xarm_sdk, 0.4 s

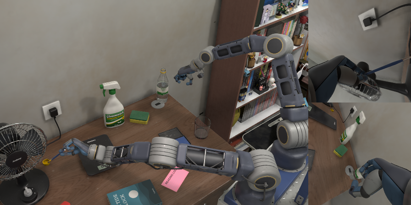R 790 -129 209, 0 0 -100, 91 41 0, 17, tips 14 19 91, 14 60 91, 5 36 62, -8 34 55. L 887 542 154, 42 86 -27, -71 13 -70, 0, tips 13 -31 104, 14 -43 105, 5 -38 53, -8 -37 47. Camera -73 1008 1263, 52 -56 -64, -72 -69 2
right.set_servo_cartesian([789.6, -128.5, 208.8, -179.9, 0.0, 114.2])
right.set_gripper_position(176)
right.move_thumb(14.2, 18.8, 90.5)
right.move_index(13.9, 59.9, 91.3)
right.move_middle(5.1, 36.3, 62.2)
right.move_ring(-8.2, 33.7, 55.4)
left.set_servo_cartesian([887.1, 542.5, 153.6, -111.4, 41.6, -40.8])
left.set_gripper_position(0)
left.move_thumb(12.8, -31.2, 104.1)
left.move_index(14.0, -42.7, 105.4)
left.move_middle(5.3, -37.7, 53.1)
left.move_ring(-8.3, -36.6, 47.2)

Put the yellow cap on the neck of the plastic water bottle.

right.set_servo_cartesian([789.7, -128.7, 208.8, -179.9, 0.0, 114.2])
right.set_gripper_position(178)
right.move_index(13.8, 60.4, 90.9)
right.move_middle(5.1, 36.7, 61.9)
right.move_ring(-8.2, 34.0, 55.1)
left.set_servo_cartesian([880.7, 540.6, 152.8, -111.5, 41.6, -40.8])
left.move_thumb(16.3, -49.1, 97.1)
left.move_index(17.3, -25.4, 97.4)
left.move_middle(5.3, -37.8, 53.1)
